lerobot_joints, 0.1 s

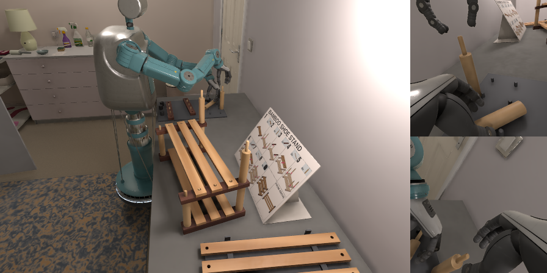R joints 67 8 -56 77 38 -75 25, 592 8 201, 0 0 -100, 88 48 0, 41, tips 15 19 124, 21 75 125, 4 74 125. L joints 48 21 -45 64 79 -59 -17, 531 78 54, -32 -36 -88, -75 66 0, 40, tips 15 -19 125, 21 -74 126, 4 -75 125. Torso joints 335. Base. Camera 242 -1452 767, 13 82 -55, 99 -15 0
{"right_j1.pos": 67.4, "right_j2.pos": 8.0, "right_j3.pos": -55.9, "right_j4.pos": 76.7, "right_j5.pos": 38.3, "right_j6.pos": -74.9, "right_j7.pos": 24.9, "right_grip.pos": 42, "right_thumb_x.pos": 15.0, "right_thumb_y.pos": 19.0, "right_thumb_z.pos": 124.4, "right_index_x.pos": 21.0, "right_index_y.pos": 74.7, "right_index_z.pos": 125.4, "right_middle_x.pos": 3.8, "right_middle_y.pos": 74.4, "right_middle_z.pos": 125.3, "left_j1.pos": 47.7, "left_j2.pos": 21.0, "left_j3.pos": -44.5, "left_j4.pos": 64.2, "left_j5.pos": 79.3, "left_j6.pos": -59.5, "left_j7.pos": -17.5, "left_grip.pos": 42, "left_thumb_x.pos": 15.3, "left_thumb_y.pos": -19.2, "left_thumb_z.pos": 124.6, "left_index_x.pos": 21.4, "left_index_y.pos": -74.4, "left_index_z.pos": 125.7, "left_middle_x.pos": 3.7, "left_middle_y.pos": -74.6, "left_middle_z.pos": 125.0, "t1.pos": 335.5, "forward.pos": 0.0, "left.pos": 0.0, "turn_left.pos": 0.0}

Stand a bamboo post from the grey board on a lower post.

{"right_j1.pos": 67.4, "right_j2.pos": 8.0, "right_j3.pos": -55.9, "right_j4.pos": 76.7, "right_j5.pos": 38.4, "right_j6.pos": -74.9, "right_j7.pos": 24.9, "right_grip.pos": 42, "right_thumb_x.pos": 14.9, "right_thumb_y.pos": 19.1, "right_thumb_z.pos": 124.4, "right_index_x.pos": 21.1, "right_index_y.pos": 74.6, "right_index_z.pos": 125.4, "right_middle_x.pos": 3.8, "right_middle_y.pos": 74.3, "right_middle_z.pos": 125.3, "left_j1.pos": 47.5, "left_j2.pos": 20.7, "left_j3.pos": -44.5, "left_j4.pos": 63.2, "left_j5.pos": 79.4, "left_j6.pos": -59.1, "left_j7.pos": -18.4, "left_grip.pos": 42, "left_thumb_x.pos": 15.5, "left_thumb_y.pos": -19.4, "left_thumb_z.pos": 124.6, "left_index_x.pos": 21.4, "left_index_y.pos": -74.3, "left_index_z.pos": 125.7, "left_middle_x.pos": 3.7, "left_middle_y.pos": -74.7, "left_middle_z.pos": 124.9, "t1.pos": 335.4, "forward.pos": -0.1, "left.pos": -0.1, "turn_left.pos": 0.0}
